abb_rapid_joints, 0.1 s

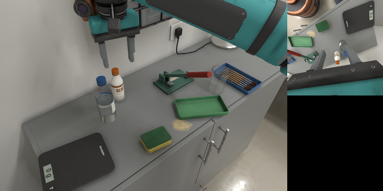R joints -24 12 66 0 103 40, 690 283 330, -1 0 -100, 27 96 0, 59. Camera 259 520 654, 59 -43 -68, -61 -80 -2
MoveAbsJ [-24.2,11.5,65.8,0.1,102.9,40.0], vmax, fine, tool0;
g_MoveTo 59.4;

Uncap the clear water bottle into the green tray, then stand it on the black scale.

MoveAbsJ [-23.0,15.8,63.8,-0.1,100.3,49.8], vmax, fine, tool0;
g_MoveTo 56.0;
